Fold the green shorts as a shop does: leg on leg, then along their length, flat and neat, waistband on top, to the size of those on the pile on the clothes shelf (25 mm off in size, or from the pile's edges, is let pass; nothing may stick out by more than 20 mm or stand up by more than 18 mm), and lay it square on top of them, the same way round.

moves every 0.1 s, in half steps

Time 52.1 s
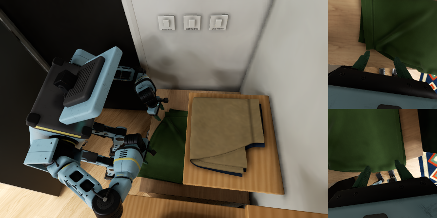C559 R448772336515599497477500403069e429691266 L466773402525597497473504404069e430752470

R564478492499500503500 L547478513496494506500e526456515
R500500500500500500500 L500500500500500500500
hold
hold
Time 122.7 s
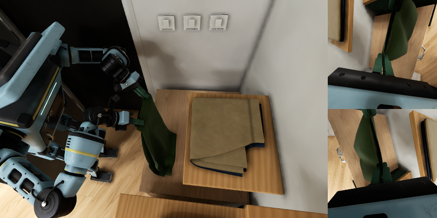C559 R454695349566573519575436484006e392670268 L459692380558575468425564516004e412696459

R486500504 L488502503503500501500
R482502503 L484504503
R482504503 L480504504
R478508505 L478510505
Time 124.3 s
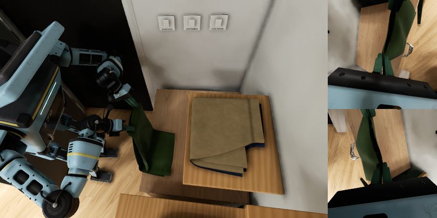C559 R437721354559577522580442487006e390683267 L441719385553580471419558512004e400711468

R502540504499498507500 L499540503499498507500
R502540504499496507500 L500542504499498507500
R501536502501496506500 L500540504498496505500
R502522499 L501524502499498503500
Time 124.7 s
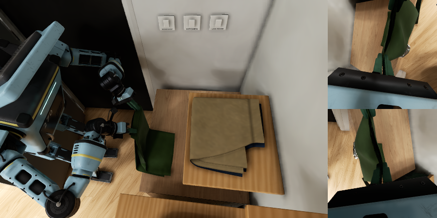C559 R438730355555580523583446489006e389687268 L441728386550582471417554510004e397715470

R500506500
hold
hold
hold
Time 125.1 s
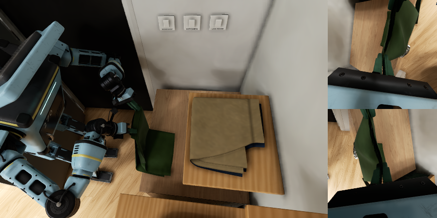C559 R438730355555580523583446489006e389688268 L441728386550582471417554510004e397715470

hold
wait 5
R524514496498498505500 L523512497502498506500
R547526493498498512500e508494509 L546526496502498510500
R558532493501498513500e510496513 L556532493500498511500
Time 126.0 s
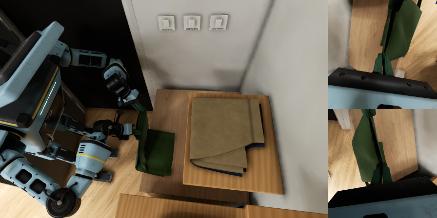C559 R444734354551583523586450490006e390687269 L447732385546584472414550510004e398715468

R556530493502498510500e509502516 L554530494499498509500
R550530494501498508500e510506518 L550528496501498508500
R548530495501500508500e511506519 L549528497501500508500
R546532496501500508500 L548532495501500508500
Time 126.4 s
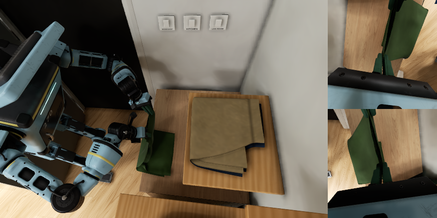C559 R456741353545586524589456490006e392688273 L458738384540588473411544510004e400714464

R545530494501500508500 L546532496501498506500
R543532493501500508500 L541532495501498506500
R541532493501500506500 L540530496501500506500
R540532496501500506500 L540532498501500508500
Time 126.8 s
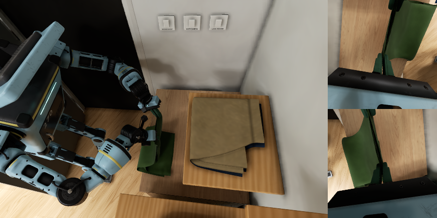C559 R465748352540588525592461490006e394690278 L468745383535590474408539510004e403714459

R537532495501500506500 L540532496501498506500
R536534493501500506500 L538532497502498506500
R534534494501500506500 L536534498502500506500
R533534497501500506500 L534534498501500506500
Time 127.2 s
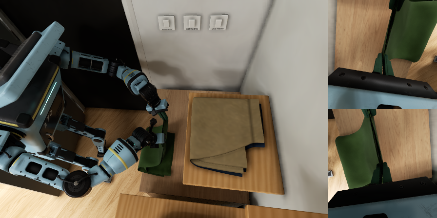C559 R473755351535590525594466490006e396693286 L476753382531592475406534510004e405712452

R533534495501500506500 L533534497501500506500
R531534496500500504500 L532534497500500504500
R528532494500500504500 L528532499502498504500
R516520497 L517518499
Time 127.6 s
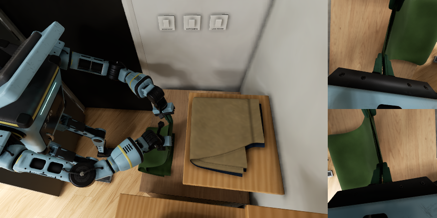C559 R480763350531591526595470490006e398696295 L482760381527593475405530509004e407711445

R506506498 L504504500500500500500
hold
L499500503
hold
hold
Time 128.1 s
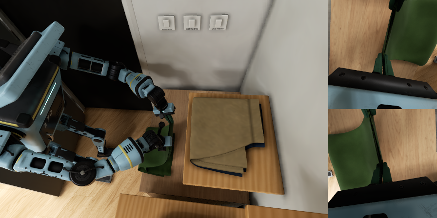C559 R480763350532591526595470490006e398696296 L482760381528593475405531509004e407711444

R499498498 L500498500
hold
Re504498494 Le505504502
R500498500e506502489 L501498502e507510506
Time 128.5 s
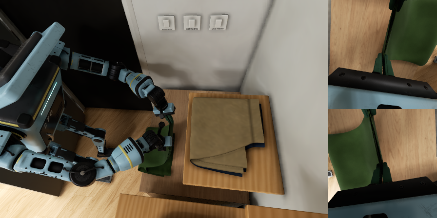C559 R480763350532591526595470490006e399696296 L482760381528593475405531509004e408711444

R500498500e505510487 L501498502e507516506
Re505512487 Le509518505
Re506514484 Le509520507
Re506516484 Le509522507
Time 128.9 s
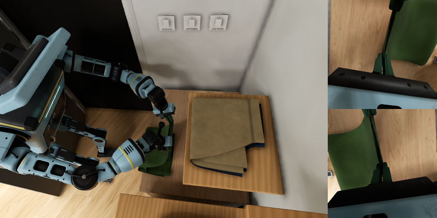C559 R480763350532591526595470490006e400699293 L482760381528593475405531509004e409715446

Re506518484 Le511524506
Re508520483 Le511526506
Re508522483 Le511528506
Re507522486 Le513528505
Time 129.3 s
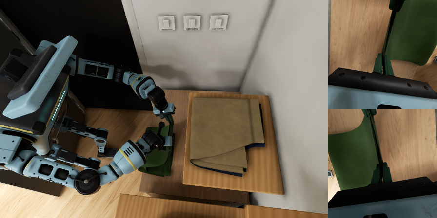C559 R480763350532591526595470490006e401703290 L483760381528593475405531509004e412721447

R499496498e507522486 Le512528503
Re507522486 Le512526503
Re506520489 L498498501e512526503
Re507520491 Le512526502
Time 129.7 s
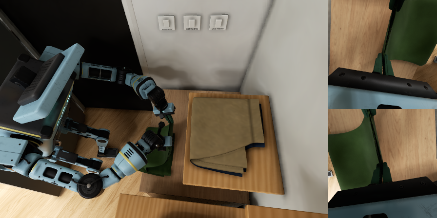C559 R480762350532591526595470490006e403708287 L482760381528593475405531509004e414727448

Re507520491 Le512524502
Re507522491 Le513524501
R500500500e507522491 Le513524501
R500500500e508522492 Le513524501
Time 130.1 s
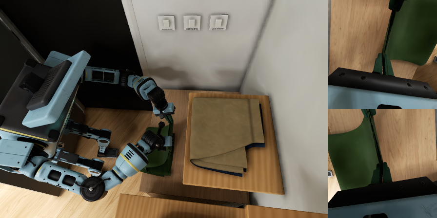C559 R480762350532591526595470490006e405713285 L482760381528593475405531509004e417733449

Re508522492 L501500502e513524499
Re508520492 Le513524499
R499500498e508518492 L500500500e513522499
Re506516493 Le511518500
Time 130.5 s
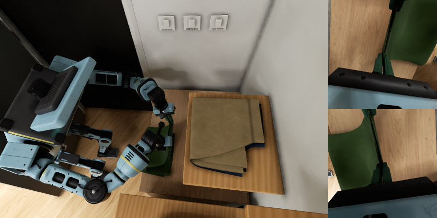C559 R480763350532591526595470490006e406718284 L482760381528593475405531509004e419738448

Re505514496 L500500500e508514499
R500502500e504510498 L501502502e506510499
Re504508498 Le506508499
hold
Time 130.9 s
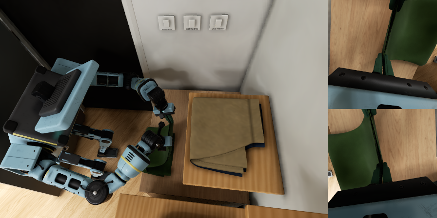C559 R480763350532591526595470490006e407720283 L483760381528593475405531509004e421741448

hold
hold
hold
hold
R506514499501500506500 L504516500501500506500
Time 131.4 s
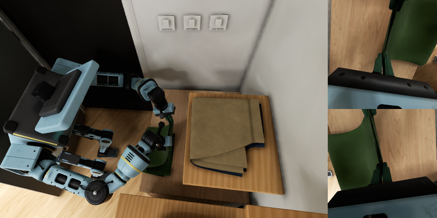C559 R480762350532591526595470490006e407720283 L483760381528593475405531509004e421741448

R511526500502500510500 L511528500502500510500
R513532499502498510500 L515534500502500510500
R513532499502500510500 L513532499502500510500
R510532498500500511500 L511532500502500510500
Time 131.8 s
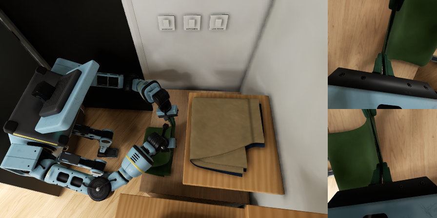C559 R482768350525593527597477490006e408723287 L485766381521595476403523510004e422741445

R508532499500500511500 L511534500502500510500
R508532499502500510500 L511534500500500511500
R508532499502500510500 L509534501502500510500
R508534499500500511500 L509532501502500510500
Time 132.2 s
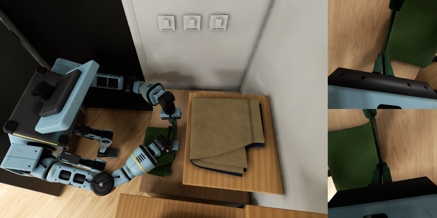C559 R484775350518594528598485490006e410725293 L487773381513596476402516510004e422740441

R506534499500500511500 L506534499502498510500
R504534500500500511500 L506534499502500510500
R502534499500500511500 L504534500502500510500
R502534499502500510500 L503532501502500510500
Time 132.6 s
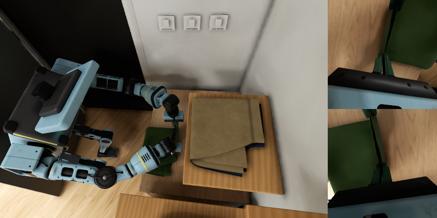C559 R485783350510595529599493490006e411727301 L489780381506597477401508510004e423739436

R502534499502500510500 L503534501502500510500
R502534499500500511500 L503534501500500511500
R500530500500500511500 L503532501500500511500
R500518500 L501518502
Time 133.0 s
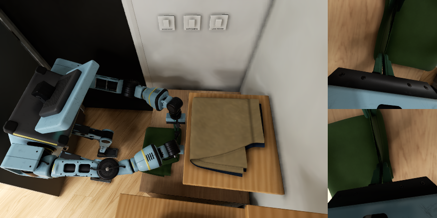C559 R486789350503595530600500490006e411728311 L489787381499597478400501510004e423738431

hold
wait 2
L500502500
hold
hold
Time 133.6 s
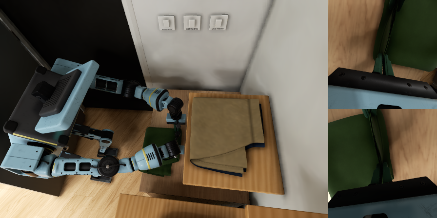C559 R486790350502595530600501490006e411728312 L489788381497597478400500510004e423738430

hold
hold
R498476501498500494500 L498476501499500494500
R496452500497500488500 L496452502501500487500
R489440500498500486500e497486421 L492440501500500485500
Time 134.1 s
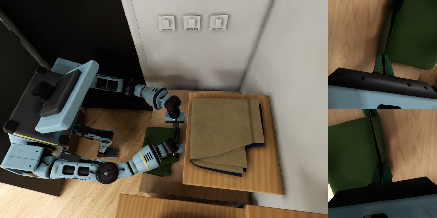C559 R485784350508596528599495490006e411728304 L489781381504597478401506510004e423739434

R487440501498500486500e492480431 L487440501498500486500
R486440502498500486500 L485442500498500486500
R484440503500500485500 L483442501498500486500
R481444502499500483500 L479446502498500486500
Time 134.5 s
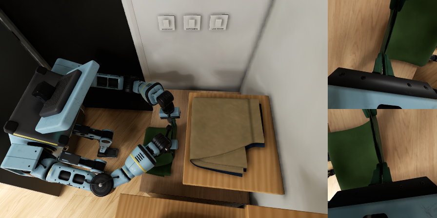C559 R482773350518595527598484490006e410724291 L486770381514596477402516509004e422741442

R481446502497500484500 L478446501497500484500
R477446503498500486500 L475448502497500484500
R471446504500500485500 L470450502498500486500
R465448504499500483500e487476460 L464450502500500485500
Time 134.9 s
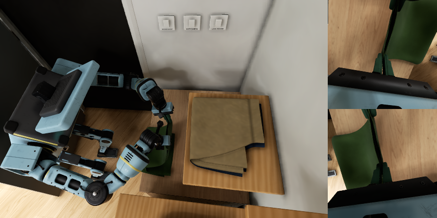C559 R476759351531591526595471490006e407720282 L479757382527593475405530509004e421741448

R459450505497500484500 L458450503499502483500
R454452504497500484500 L452452505497502484500e496498530
R452456505497500484500 L452456505498500486500e497490534
R455458506498500486500 L453460503498500486500e501478537
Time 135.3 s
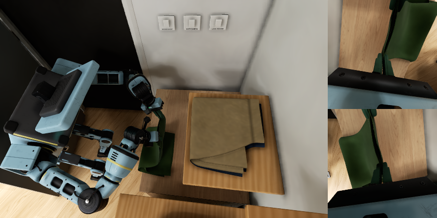C559 R466749352542587524591459490006e404715274 L469747383538589474409542509004e420741455

R457464506498500486500 L454464504498502486500e499482533
R459468505498500486500 L457468506498502486500e497484529
R461470506497500484500 L460472504498500486500e497480529
R462474503497500484500 L462474503497500484500e498482525
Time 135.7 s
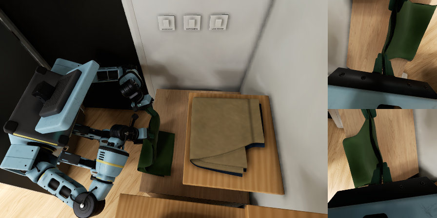C559 R457742353552582523585448491006e402712270 L460740384548583473415552508004e420737462

R463478505498500486500 L462478503498500486500e497492519
R465480504499500487500 L465482504499500487500e499488518
R468486503500500489500 L467488503500502489500e499478522
R471496504499500492500 L470498502499502494500e497484519
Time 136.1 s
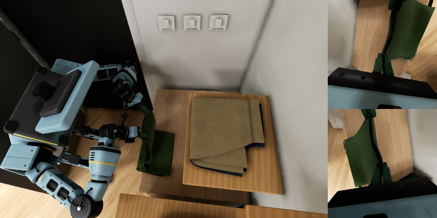C559 R450739354559577523580441491006e400711268 L452737384556578472420560509004e419733466

R474506505498500494500 L473506503500500496500
R477518503 L476516504
R479524502501500497500 L479524502499500498500
R486518502 L487518501
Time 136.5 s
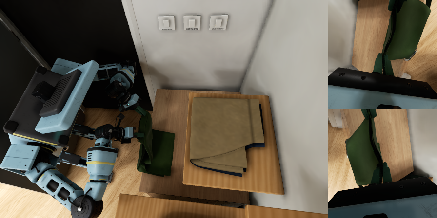C559 R445742354561576522579439492006e400712267 L447741385557577471421561508004e418735468

L496508500
hold
L500500500
hold
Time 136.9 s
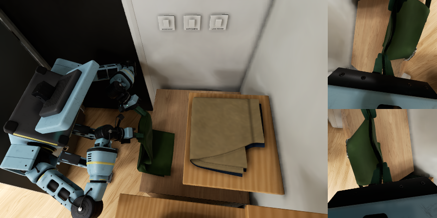C559 R444743355561576522579439491006e400713267 L447741385557577471421561508004e418735469

R500500500
hold
hold
hold
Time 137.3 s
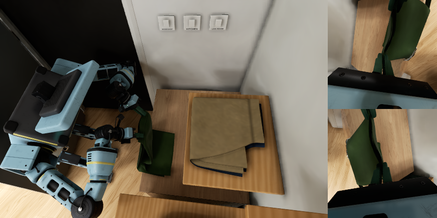C559 R444743355561576522579439491006e400713267 L447741385557577471421561508004e418735469

hold
hold
hold
hold
hold
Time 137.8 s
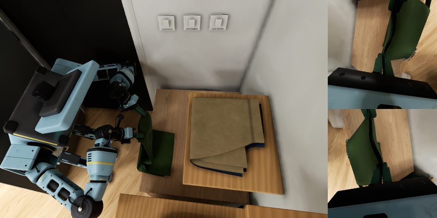C559 R444743355561576522579439491006e400713267 L447741385557577471421561508004e418735469

hold
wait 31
R502502499 L502502499
R514514496500500504500 L513514499500500504500
R525530493500500511500 L523528499500500511500
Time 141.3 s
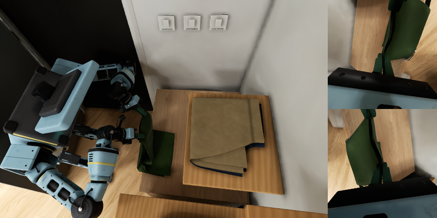C559 R446745354559578522580441492006e400714267 L449743385555578471420559508004e417736469

R530536494501500513500 L530534498501500513500
R529536496501500513500 L530536498501500513500
R527534497502500514500 L530534498501500513500
R530534498504500514500 L530534498501500513500
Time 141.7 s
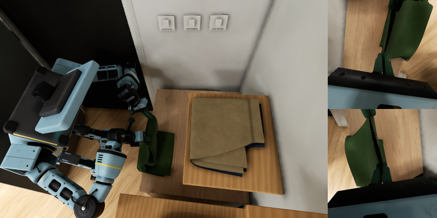C559 R453753353550583523586450491006e400717268 L455751384547584472414551509004e417738468

R530534498503500512500 L530534498504500514500
R530534498501500513500 L530534498504500514500
R529534496501500513500 L530532498501498513500
R529534496502500514500 L530532498501498513500
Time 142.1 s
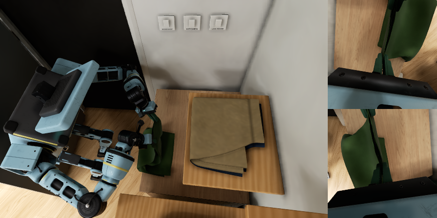C559 R459761353542587524591459490006e401721271 L462758384538589474409541509004e417740466

R530532498502500514500 L532532497501500513500
R529528496501500513500 L530530498501500513500
R517518499 L517518499501500508500
R504506500501500502500 L506504499
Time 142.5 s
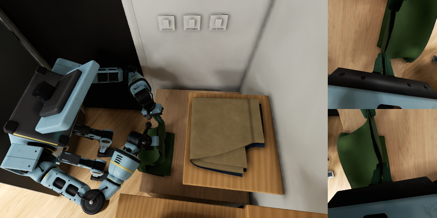C559 R464766352535590525594466490006e403723274 L467763383531592474407534510004e418741463

hold
hold
hold
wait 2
R516508497501500506500e507494510 L517510499501500506500
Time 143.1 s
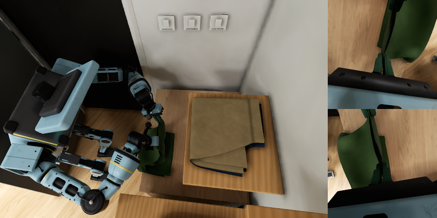C559 R464766352535590525594466490006e403723274 L467763383531591475407535509004e418741462

R531518496501498513500 L534520498501500513500
R538524497502498514500 L540524496499500513500
R535524496501500513500 L538524497501500513500
R533524497501502513500 L536524498503500512500
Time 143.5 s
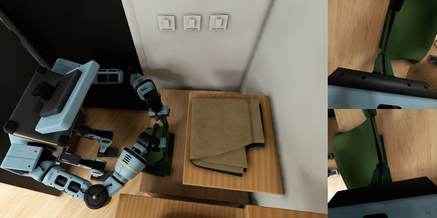C559 R471770352526593526596475491006e406724280 L475768383522594475404525510004e420740457

R533528497503502512500 L534526498503500512500
R533530497503500512500 L533530497501500513500
R533530495501500513500 L533530497501500513500
R531532496501500513500 L533532497500500511500
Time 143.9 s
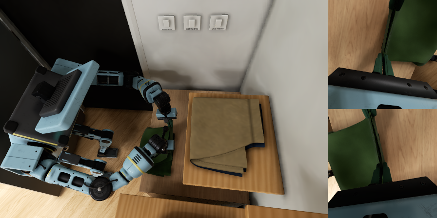C559 R479777351517594528598485490006e408726288 L482774382513596476402515510004e422738449

R529534496501502513500 L532534497502500510500
R525534498500502511500 L527534497503500512500
R521532498500500511500 L523530499502500510500
R516530497499500509500 L517528499501500508500
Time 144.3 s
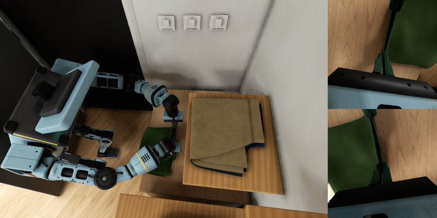C559 R484784350509595529599494489006e411727300 L488782381504597477401507511004e424736440

R513528499501500508500 L513528499501500508500
R511526500501500506500 L511526500501500506500
R506522499500500504500 L509522501502500506500
R502512499 L504512500
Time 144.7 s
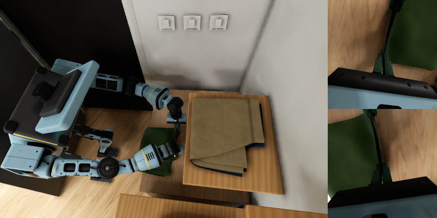C559 R487790350504596529599499490006e411728311 L490787381499597478401501511004e424734433

hold
hold
R500500500501500502500
hold
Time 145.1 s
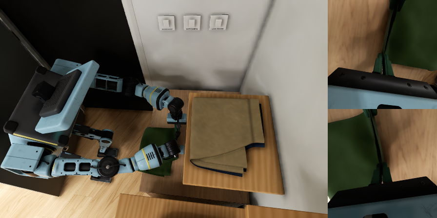C559 R487790350504596529599499489006e411728312 L491788381499598478401501511004e424734432

hold
hold
R506504499498502496500 L506502499498500496500
R513506499498504494500 L513506499498500494500
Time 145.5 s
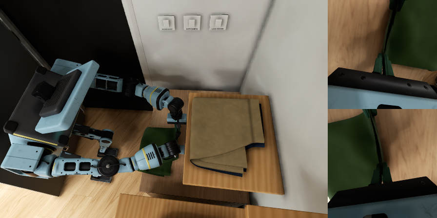C559 R487790350504596529599499489006e411728312 L491788381499598478401502511004e424734432

R514508498499502494500 L514508498498502494500
R514506496499502492500 L514506498499502494500
R512506497499502492500 L514506498499500492500
R513508499499500494500 L514506498499500492500
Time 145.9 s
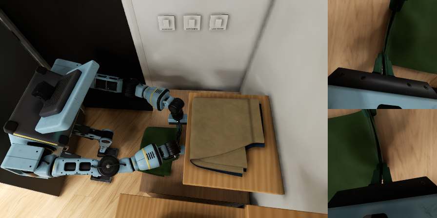C559 R490792350511595528599493487006e411729312 L494790381505597477401507512004e424734431

R513508499499500494500 L514506498499502494500
R513506499498502494500 L513506499499502494500
R507504497498502496500 L508504499500500496500
L503502501
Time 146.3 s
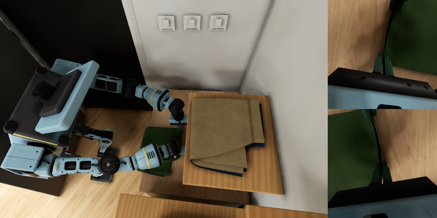C559 R492793350514595527599489487006e411729314 L496791380508597476401511512004e424735430

hold
hold
R504500498500500500513 L502500499500500500514
R506500498500500500529 L506500499500500500530
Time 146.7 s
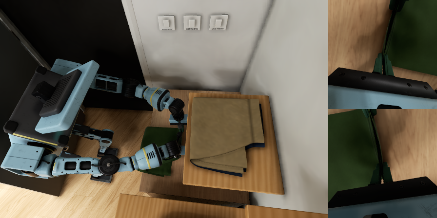C559 R493793349514595527598489487015e411729315 L497791380508597476401512512009e424734430

R508500499 L510500498
R509500501499500498507 L512500497499500498513
R511498500499500494500 L514502498499500494500
R514498498498500490500 L518502497500500489500
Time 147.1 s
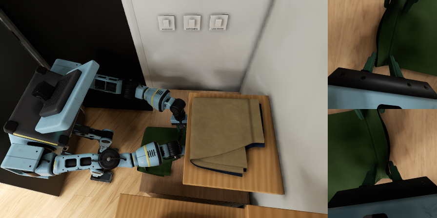C559 R494793349516595527598488487036e411727319 L499791380509597476402513512036e424732427

R517498495499500487500 L520504496499500487500
R516496497499498487500 L518504497499500487500
R518496497499500487500 L519504498499500487500
R517496499499500487500 L520504496499500487500
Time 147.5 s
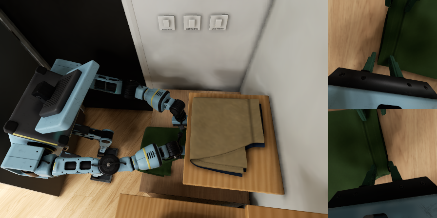C559 R498792348525593526597477488036e411729314 L504792379519595475403523512036e424734427

R518498497499500487500 L521502498499500487500
R522500495499500487500 L523500497498500486500
R524500496498500486500 L523500497498500486500
R523498499498500486500 L523500497496500486500
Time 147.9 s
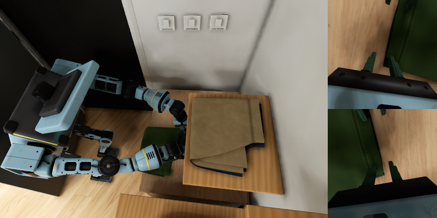C559 R502792348533591525594469488036e411730313 L508792379528593474406532512036e424735427

R523498497498500486500 L523498497496500486500
R521498498497500488500 L521498498499500487500
R513500499499500492500 L514498496
hold
